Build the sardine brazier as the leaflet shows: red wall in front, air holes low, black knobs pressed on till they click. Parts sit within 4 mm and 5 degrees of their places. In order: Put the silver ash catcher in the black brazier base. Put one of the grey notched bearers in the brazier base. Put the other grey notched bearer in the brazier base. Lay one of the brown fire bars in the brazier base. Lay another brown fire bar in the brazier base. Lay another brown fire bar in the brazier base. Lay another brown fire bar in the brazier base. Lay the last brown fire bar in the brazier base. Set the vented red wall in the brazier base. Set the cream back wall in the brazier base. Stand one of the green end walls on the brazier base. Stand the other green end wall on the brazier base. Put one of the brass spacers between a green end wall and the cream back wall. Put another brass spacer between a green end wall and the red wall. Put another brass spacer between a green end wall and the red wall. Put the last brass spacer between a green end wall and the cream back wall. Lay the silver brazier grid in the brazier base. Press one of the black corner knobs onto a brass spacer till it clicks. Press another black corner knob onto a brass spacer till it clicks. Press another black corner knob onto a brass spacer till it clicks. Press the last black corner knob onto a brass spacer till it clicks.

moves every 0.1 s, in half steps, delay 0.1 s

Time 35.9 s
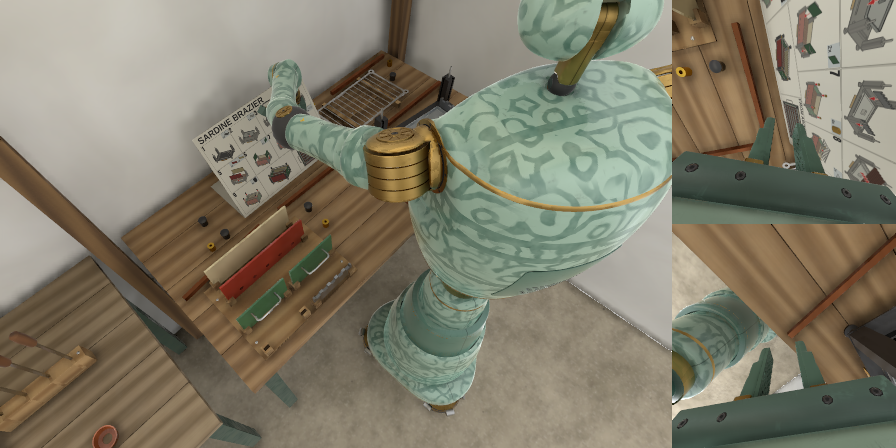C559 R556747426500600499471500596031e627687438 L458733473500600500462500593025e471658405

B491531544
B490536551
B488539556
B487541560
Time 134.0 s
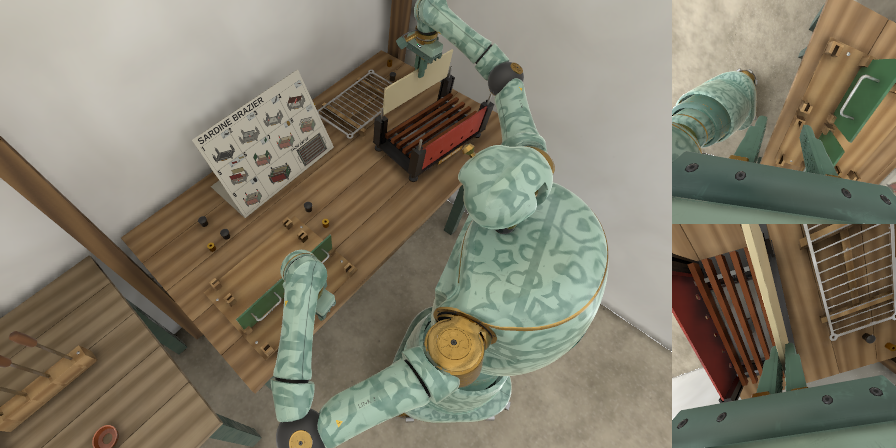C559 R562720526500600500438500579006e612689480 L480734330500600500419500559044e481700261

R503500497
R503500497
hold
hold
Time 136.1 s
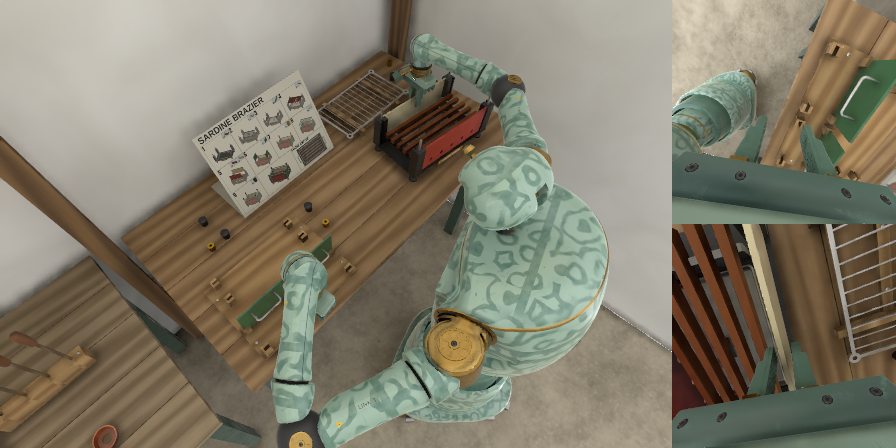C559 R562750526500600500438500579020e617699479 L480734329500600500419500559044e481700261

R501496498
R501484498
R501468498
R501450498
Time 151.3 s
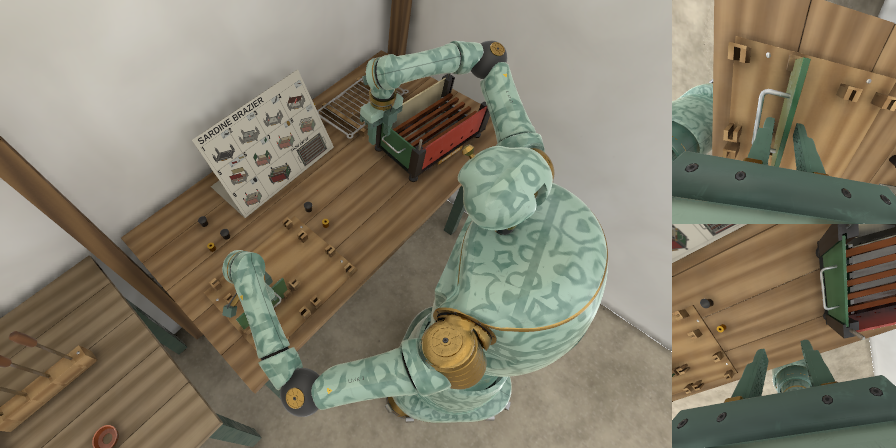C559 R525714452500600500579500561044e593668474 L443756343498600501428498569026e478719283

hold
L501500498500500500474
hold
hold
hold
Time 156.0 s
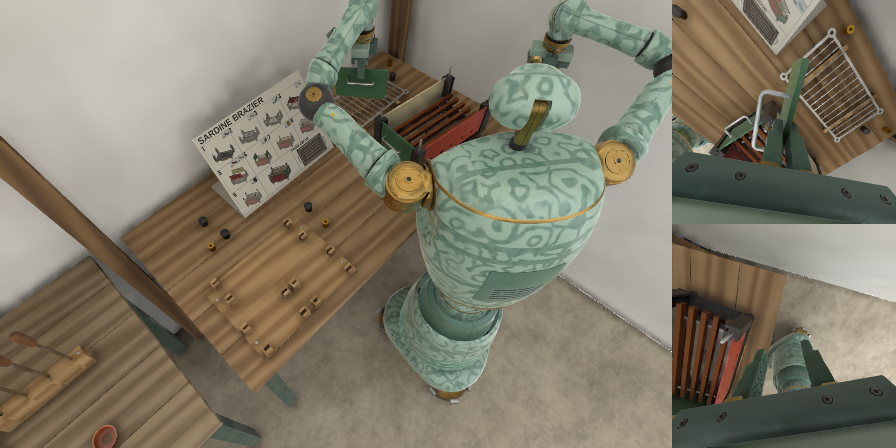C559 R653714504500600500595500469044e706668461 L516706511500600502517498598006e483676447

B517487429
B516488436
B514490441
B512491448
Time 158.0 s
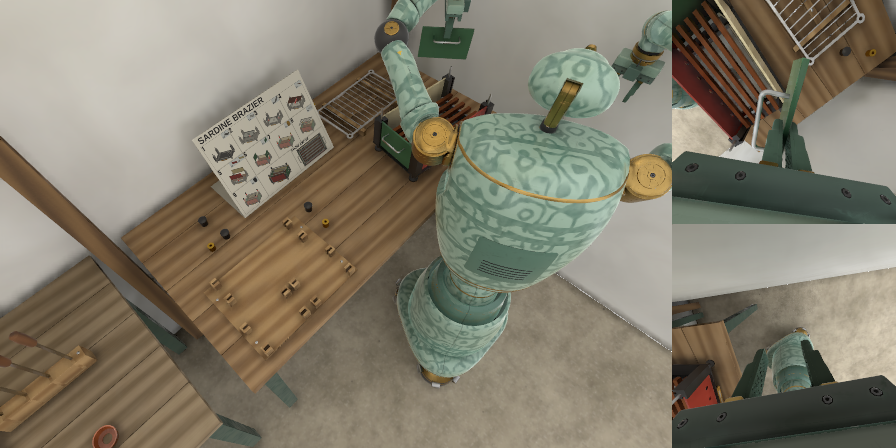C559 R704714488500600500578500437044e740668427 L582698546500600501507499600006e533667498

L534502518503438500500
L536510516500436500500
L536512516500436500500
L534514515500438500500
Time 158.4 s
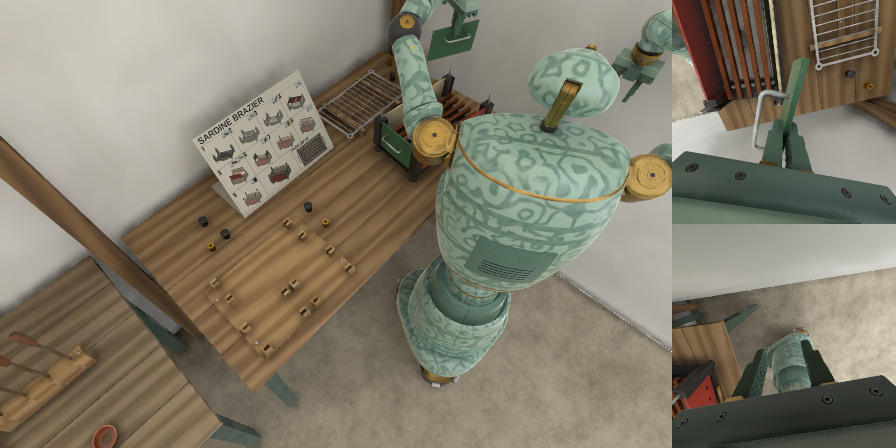C559 R704714489500600500578500437044e740668427 L589700550499600501462499592006e541664499

L534514512501438498500
L535516508501436498500
L535516498500436500500
L535518490500436500500
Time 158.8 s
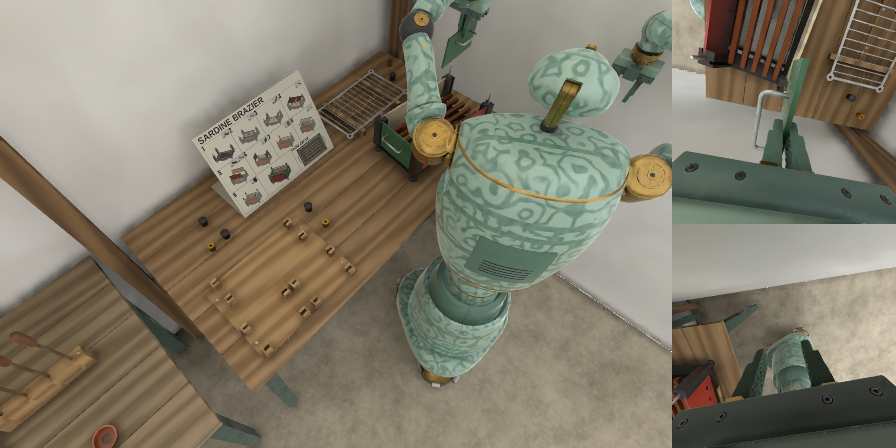C559 R704714489500600500578500437044e740668427 L597705553499600501425499566006e549663500

L531518479501436498500
L526516472501436498500
L520514467500438500500
L519514464500438500500
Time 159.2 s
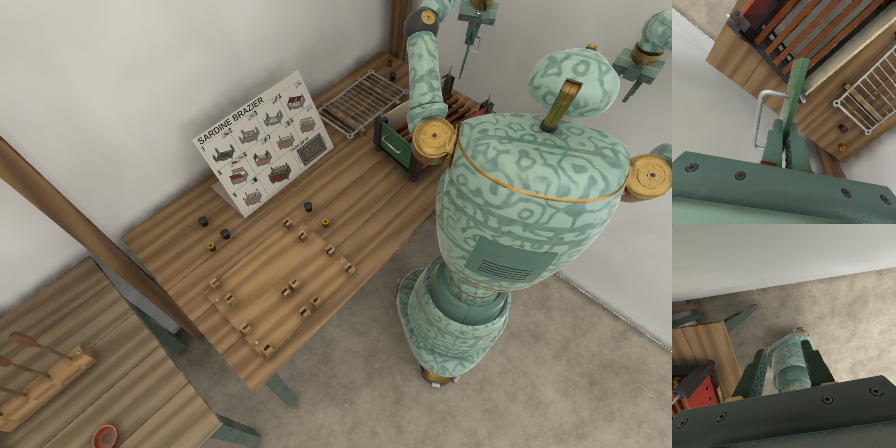C559 R704714489500600500578500437044e740668427 L603710549499600500403499525006e552661499

L518512463501438498500e490494497
L516512462500436497500
L515512460500436497500
L516512462500436497500e495490496
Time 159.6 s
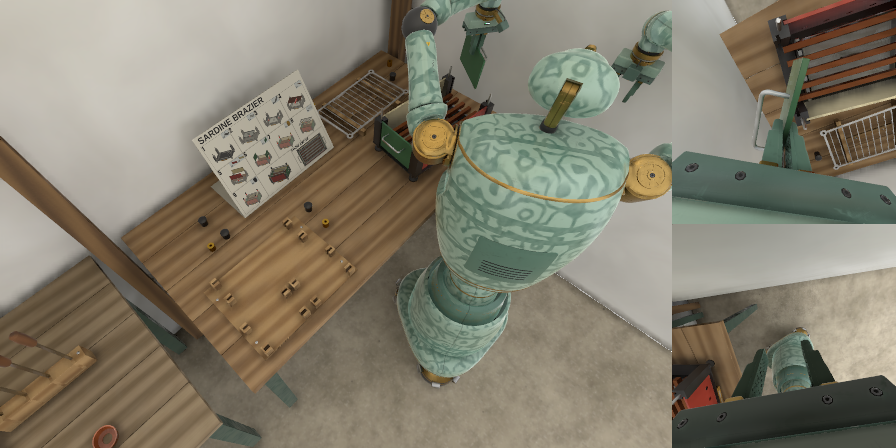C559 R704714489500600500578500437044e740668427 L607714542500600500402500479006e551659498

L517512460500436500500e498492496
L515510466500442500500
L511504478500464500500
hold
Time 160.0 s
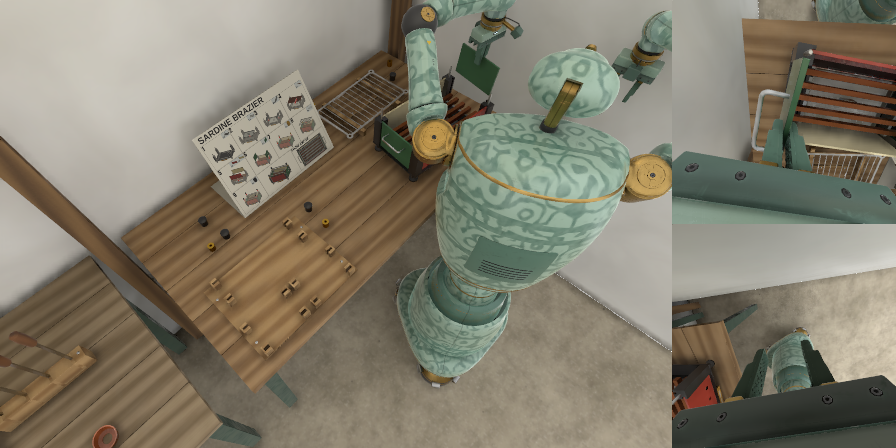C559 R704714489500600500578500437044e740668427 L611718535500600500421500439006e550656497

L500494497500498500500
hold
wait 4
L498492496
hold
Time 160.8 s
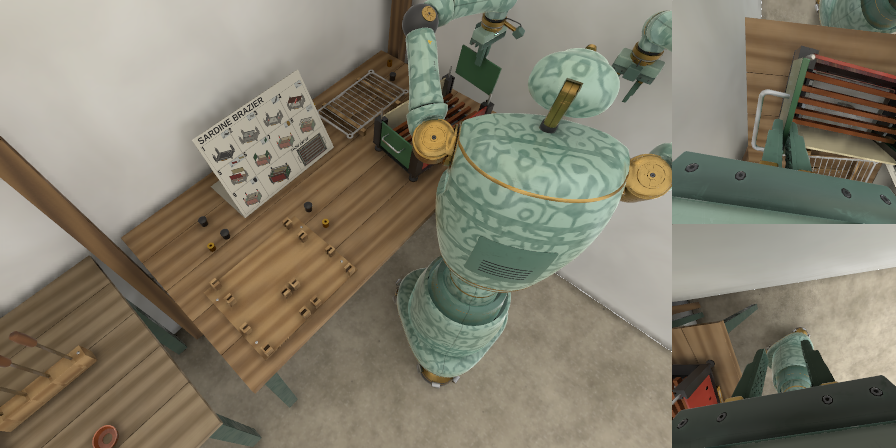C559 R704714489500600500578500437044e740668427 L611718535500600500421499438006e550656497

hold
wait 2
L497496495
L492500494
L491502492501500498500
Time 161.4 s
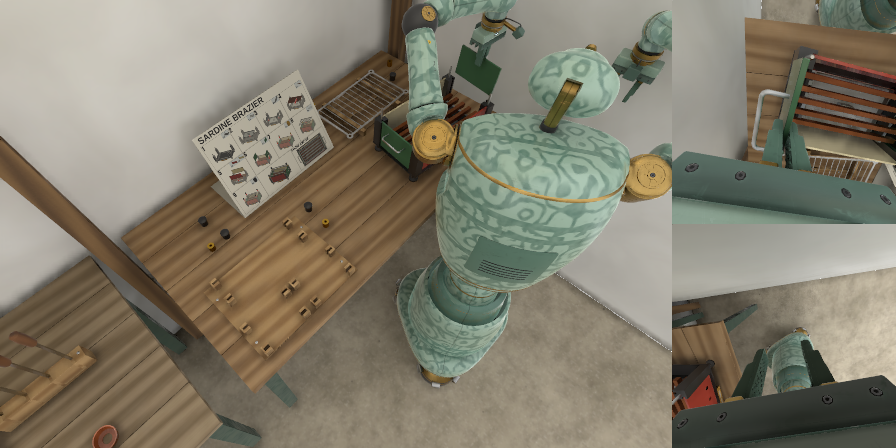C559 R704714489500600500578500437044e740668427 L610718534500600500421499438006e550656497

L492502491
L494500492
L492500494498500499500
L492500494
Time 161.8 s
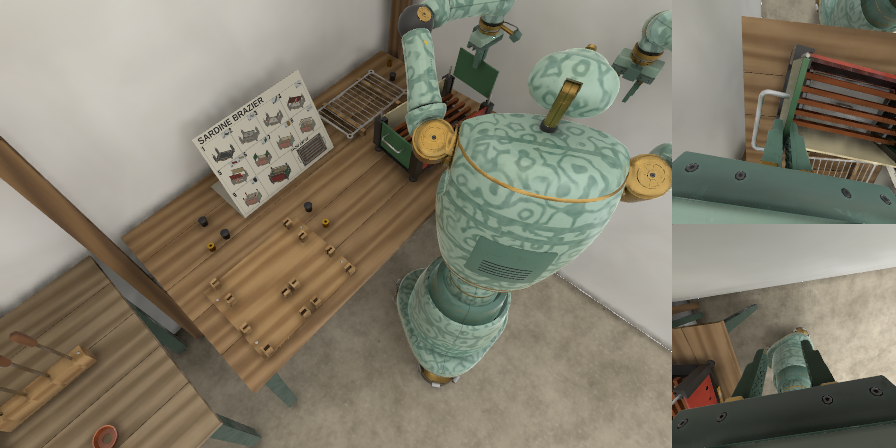C559 R704714489500600500578500437044e740668427 L609719533500600500421500438006e547657496

L494502492
L497504495
L500504497
L498506499
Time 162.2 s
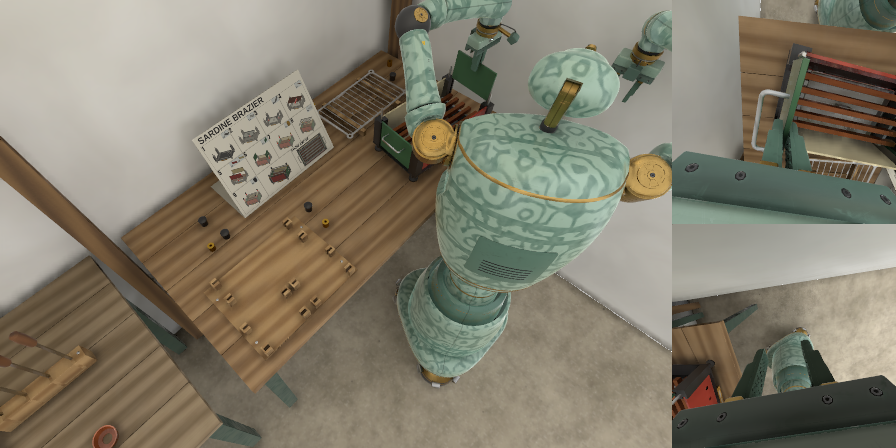C559 R704714488500600500578500437044e740668427 L608721532501600499421500438006e546658497

L498506499
L498504499
hold
hold
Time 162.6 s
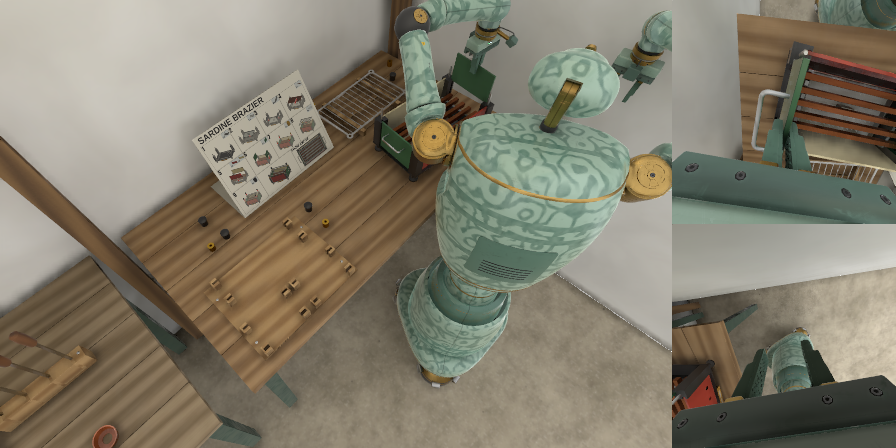C559 R704714489500600500578500437044e740668427 L608724532501600499421500438006e546658497

hold
L500522497
L500550497
L500574497
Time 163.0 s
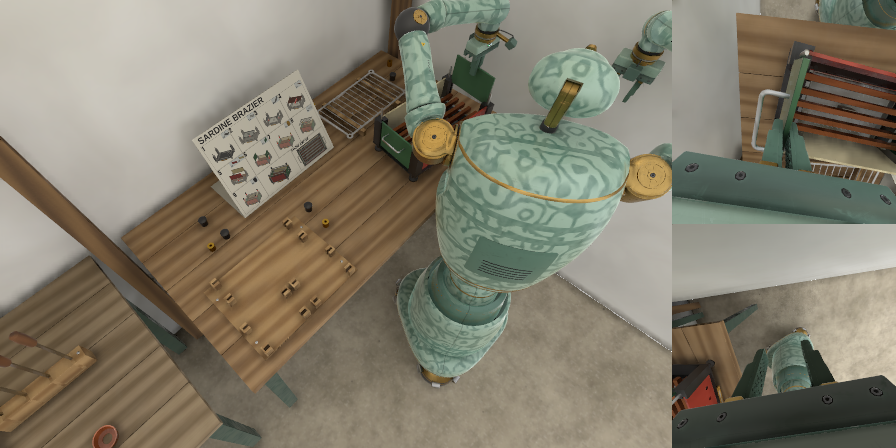C559 R704714488500600500578500437044e740668427 L608729532501600500421500438006e546661499

L501576498
L501576496
L500568497
L500548497
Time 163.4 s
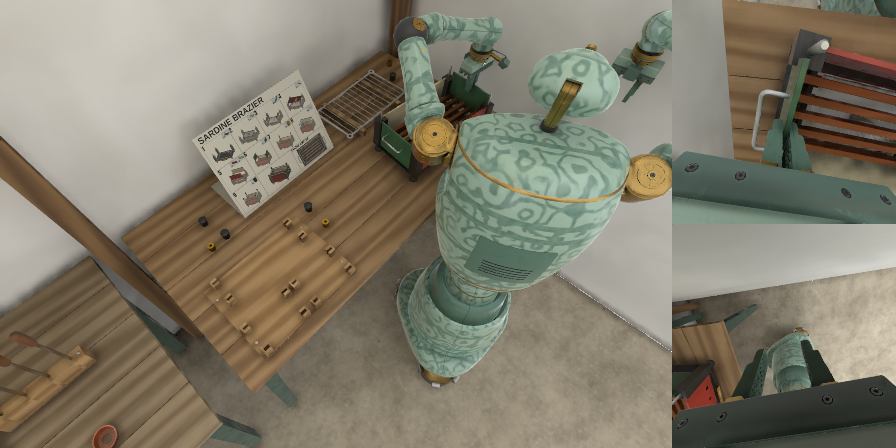C559 R704714489500600500578500437044e740668427 L608744532501600499421500438006e546668501

L500526497
L500508497
hold
hold
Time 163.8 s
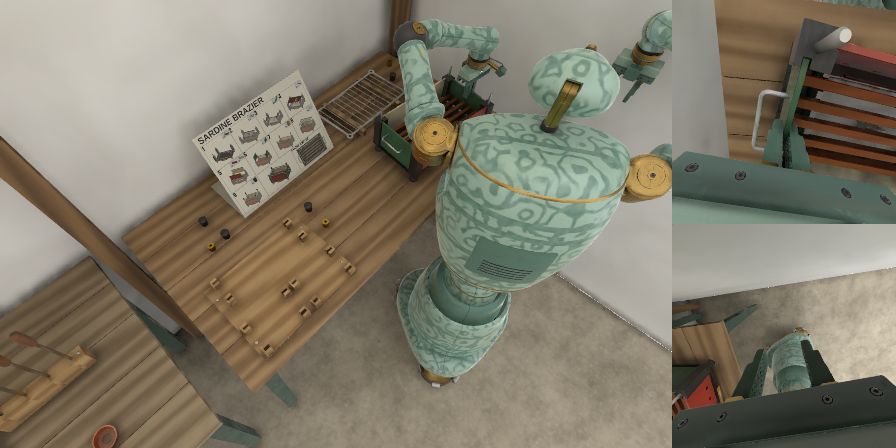C559 R704714488500600500578500437044e740668427 L608749532501600500421500438006e546672503

hold
L500500497
L500504497500500500514
hold
hold
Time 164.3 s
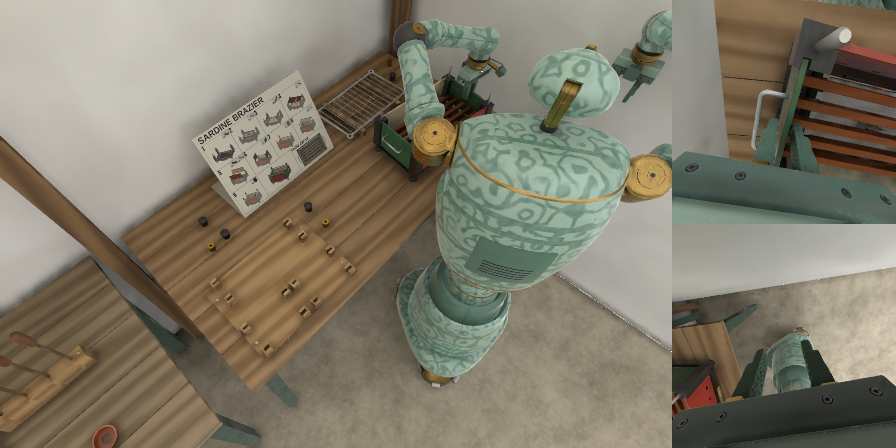C559 R704714488500600500578500437044e740668427 L608750532501600499421500438020e546672503

hold
L498496499
L498482499
L500466500
L500450500
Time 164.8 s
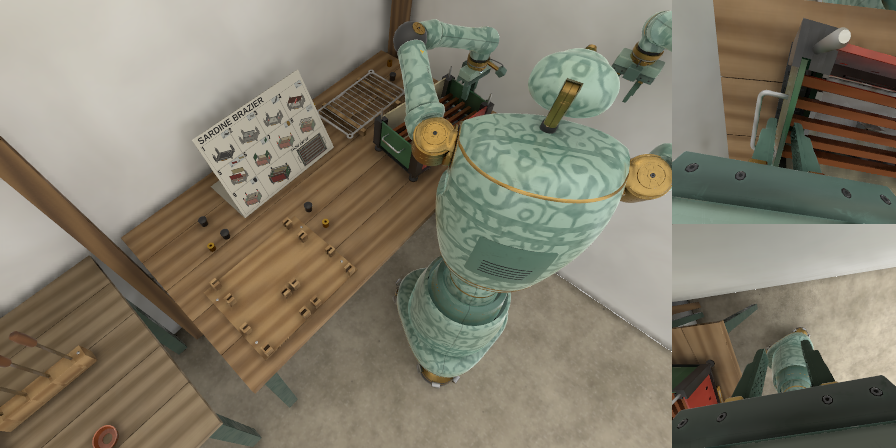C559 R704714488500600500578500437044e740668427 L608749532501600499421500438020e546671502

L494442501500502500517
L470448511498518499500
L440462523496536499500
L410482534496550499500
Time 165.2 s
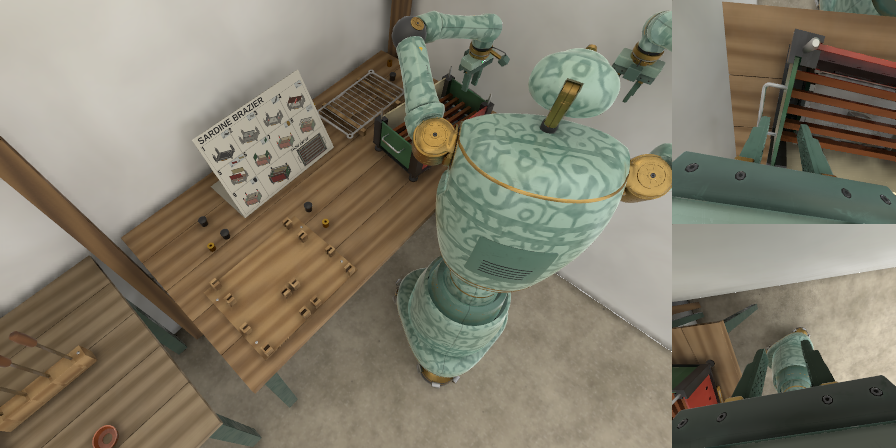C559 R704714488500600500578500437044e740668427 L604737533501600499416501445037e540667500

L393496542496556499500
L383506544493560499500
L383510544493562499500
L383512544494562501500
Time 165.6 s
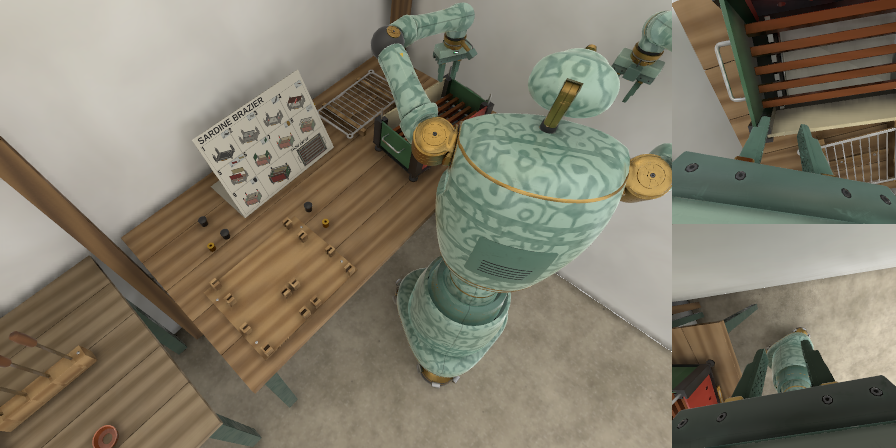C559 R704714488500600500578500437044e740668427 L585737541502600495403501477037e529673498

L383512541493560502500
L380514536495562503500
L378514532495562503500
L376514528495562503500e469520485
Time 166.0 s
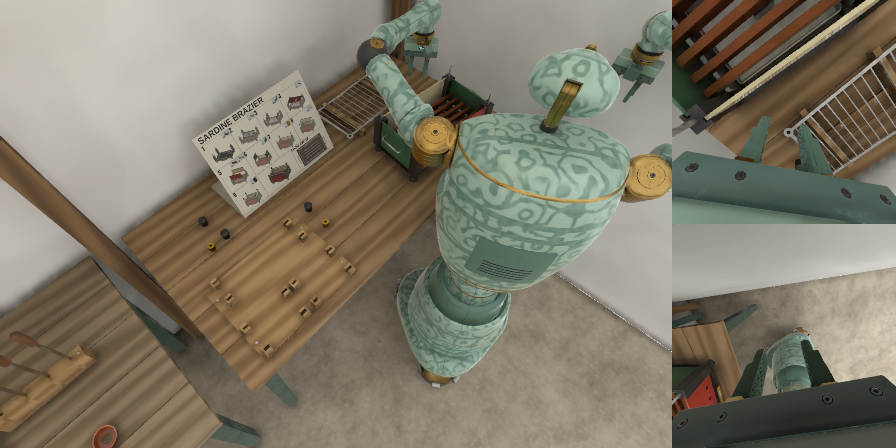C559 R704714488500600500578500437044e740668427 L560739549499600490402501521037e520680496

L376514522493562505500
L374514515495562506500
L373514509498562506500
L375514503498560506500
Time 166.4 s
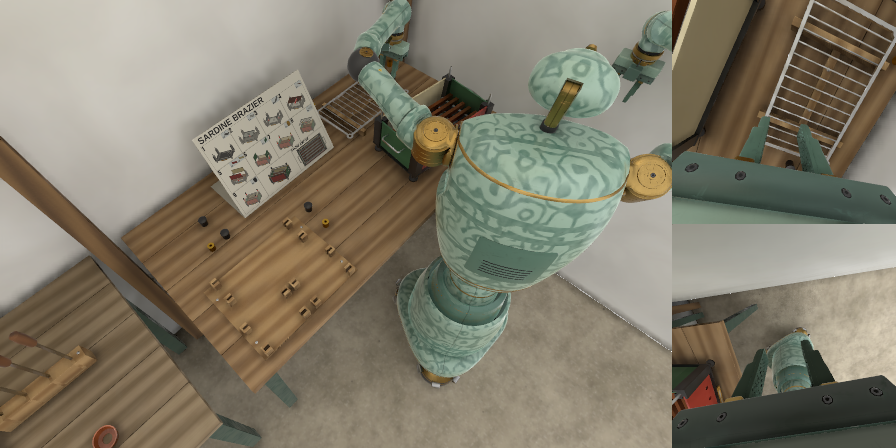C559 R704714488500600500578500437044e740668427 L534743553492599488421501561037e513685493

L372514498498562506500
L374514492496562507500
L373516491498562506500
L375520491499562507500
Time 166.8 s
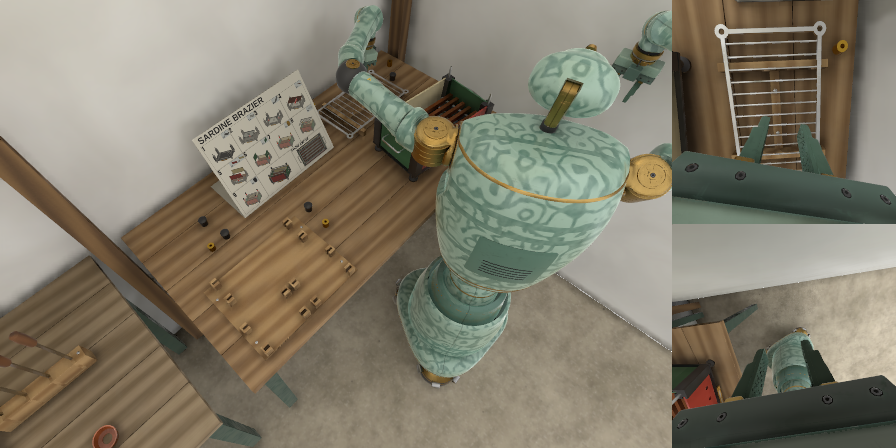C559 R704714488500600500578500437044e740668427 L508746552484598491454500589037e505690486

L377526489499562507500
L384536490501562508500
L395546492502558507500
L426552496502548507500e481512476
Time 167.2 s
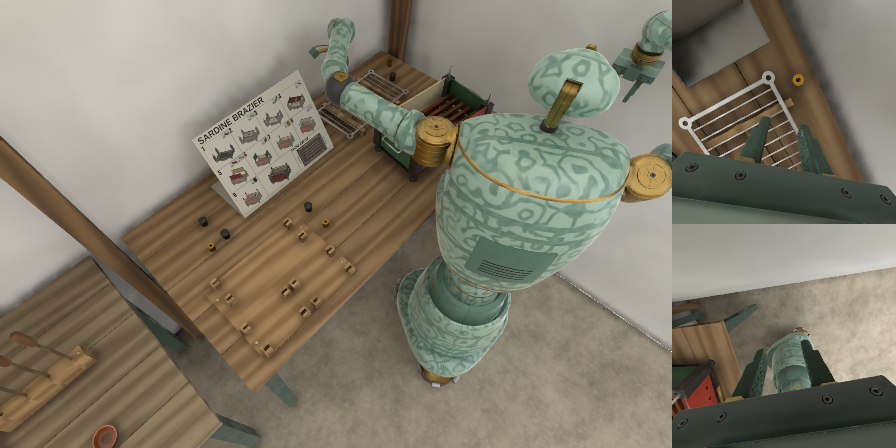C559 R704714488500600500578500437044e740668427 L482751550478597499496501600037e497694479

L457552498502536504500
L483534502503522503500
hold
hold
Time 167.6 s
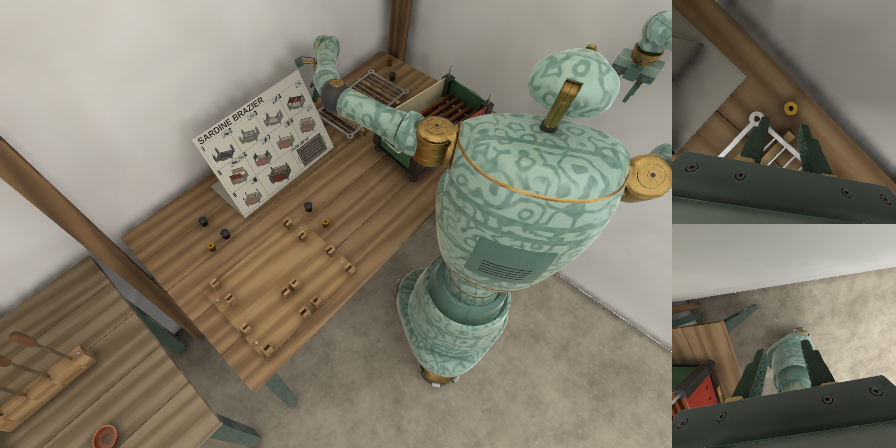C559 R704714488500600500578500437044e740668427 L471761549475597506523500597037e494697475

L503498500500500500500
hold
L499502502
L494522508
